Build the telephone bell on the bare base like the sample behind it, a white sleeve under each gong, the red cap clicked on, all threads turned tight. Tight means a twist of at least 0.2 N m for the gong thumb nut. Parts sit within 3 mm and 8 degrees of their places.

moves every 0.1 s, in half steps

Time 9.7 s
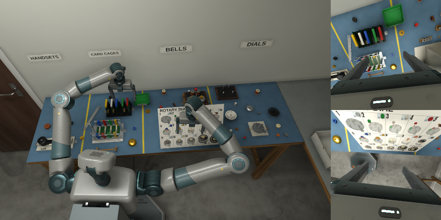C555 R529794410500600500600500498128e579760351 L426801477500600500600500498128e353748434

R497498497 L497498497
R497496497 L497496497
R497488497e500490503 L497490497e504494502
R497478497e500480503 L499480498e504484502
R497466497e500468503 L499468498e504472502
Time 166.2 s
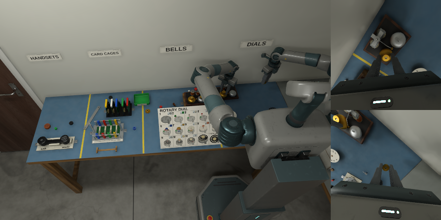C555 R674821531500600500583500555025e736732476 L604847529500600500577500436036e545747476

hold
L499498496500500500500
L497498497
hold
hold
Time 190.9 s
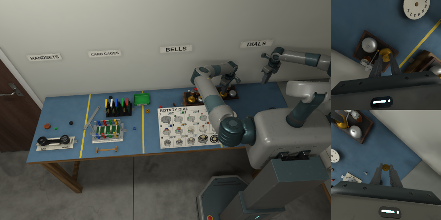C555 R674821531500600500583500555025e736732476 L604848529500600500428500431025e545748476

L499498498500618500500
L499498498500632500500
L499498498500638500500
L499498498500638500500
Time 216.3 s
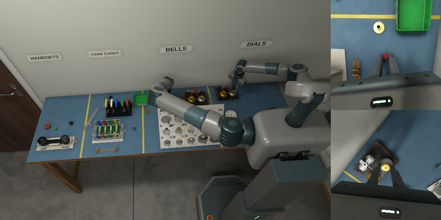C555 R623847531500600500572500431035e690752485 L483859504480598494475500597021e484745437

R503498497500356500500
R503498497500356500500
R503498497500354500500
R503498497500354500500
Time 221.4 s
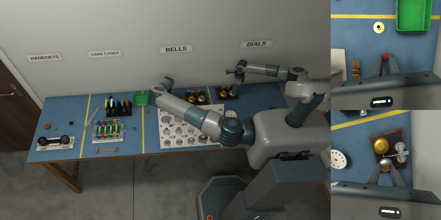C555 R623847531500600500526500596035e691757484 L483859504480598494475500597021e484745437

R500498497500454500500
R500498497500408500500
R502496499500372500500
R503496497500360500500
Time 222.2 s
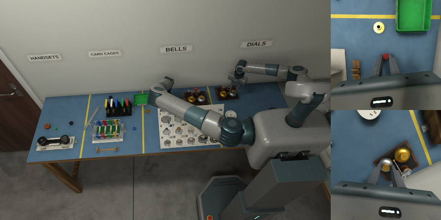C555 R623847531501600500413500550035e690755484 L483859504480598494475500597021e484745437

R503498497498356501500
R502498499500354500500e488490502
R500498497500354500500
R500496497500354500500
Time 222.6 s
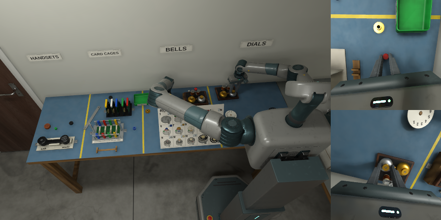C555 R623847531501600500402500479035e690754485 L483859504480598494475500597021e484745437

R503498497500356500500
R503498497498356501500
R503498497498356501500
R503498497498356501500
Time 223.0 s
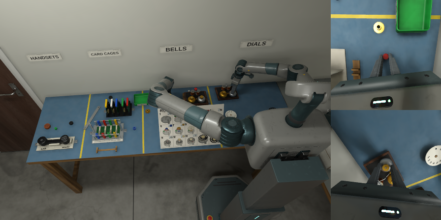C555 R623847531500600500458500409035e690753485 L483859504480598494475500597021e484745437

R502498499500356500500
R503498497500354500500
R503498497500354500500
R503498497500354500500
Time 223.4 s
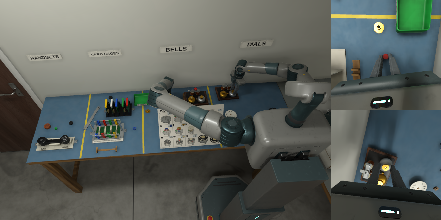C555 R623847531500600500529500404035e690752485 L483859504480598494475500597021e484745437

R503498497500356500500
R502496499500356500500
R502496499498356501500
R502498499498356501500
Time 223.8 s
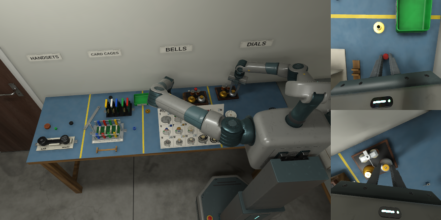C555 R623847531500600500594500466035e690751485 L483859504480598494475500597021e484745437

R502498496500354500500
R502498496500354500500
R502498496500354500500
R503498497500364500500
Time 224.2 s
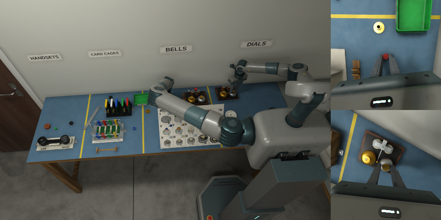C555 R623847531500600500589500546035e690751485 L483859504480598494475500597021e484745437

R503498497500402500500
R503498497500446500500
hold
hold
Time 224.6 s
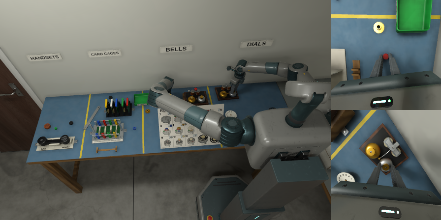C555 R623847531500600500569500573035e690751485 L483859504480598494475500597021e484745437

hold
R502498499500500500464
hold
hold
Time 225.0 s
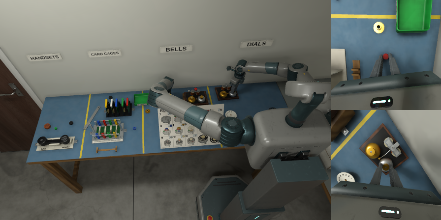C555 R623847531500600500569500573025e689751485 L483859504480598495475500597021e484745437

hold
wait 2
R502498499500546500500
R502498499500592500500
R502498499502628499500
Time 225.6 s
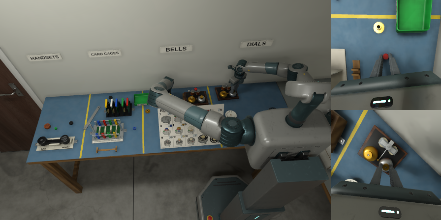C555 R623847531500600499587500550024e689751485 L483859504480598495475500597021e484745437

R502498499502640499500
R503498497502646499500e490500500
R503498497502646499500
R503498497502646499500
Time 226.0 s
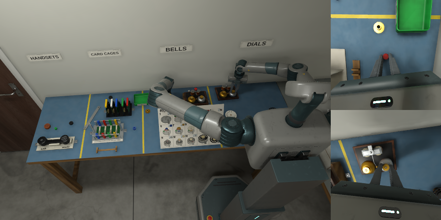C555 R623847531500600500598500481024e689751485 L483859504480598494475500597021e484745437

R503498497502644499500
R503498497500646500500
R503498497500646500500
R503498497500646500500
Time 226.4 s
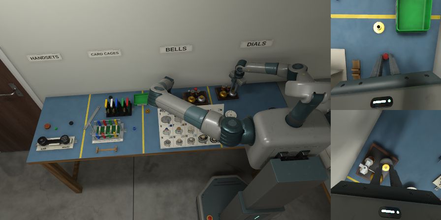C555 R623847531500600500543500410024e689752485 L483859504480598494475500597021e484745437

R503498497502644499500
R503498497502644499500
R503498497502644499500
R505498496502646499500
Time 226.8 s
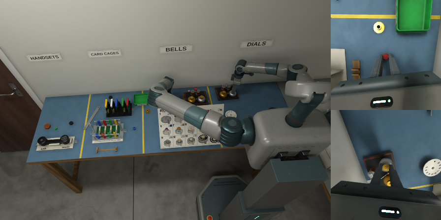C555 R623847531500600499463500407024e689753485 L483859504480598494475500597021e484745437

R505498496502646499500
R505498496502646499500
R505498496502646499500
R505498496502644499500
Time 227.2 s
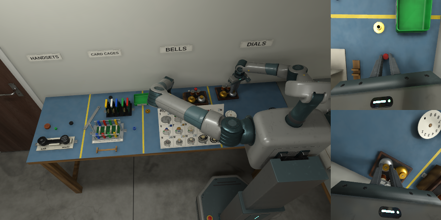C555 R623847531500600500406500465024e690754484 L483859504480598494475500597021e484745437

R503498495502644499500
R503498495502644499500e492504499
R503498495500646500500
R502498496500646500500
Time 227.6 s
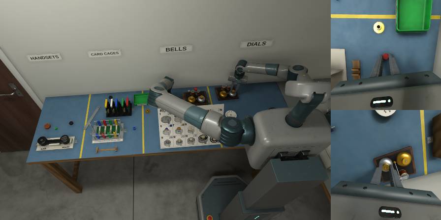C555 R623847531500600500411500545024e690754484 L483859504480598494475500597021e484745437

R502498496500646500500
R502498496500644500500
R502498496500644500500
R502498496500644500500
